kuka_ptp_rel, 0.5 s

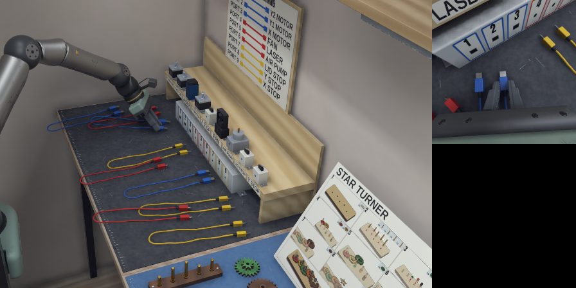R joints 35 49 -27 80 -17 40 76, 373 -594 18, -24 -52 -82, -91 41 0, 15. Torso joints 434. Camera -1267 -195 1025, 79 -30 -54, -33 -94 4

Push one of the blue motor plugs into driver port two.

PTP_REL {A1 1.27, A2 -2.88, A3 1.15, A4 1.36, A5 -0.78, A6 -1.46, A7 -4.57}
GRIP(0.0)
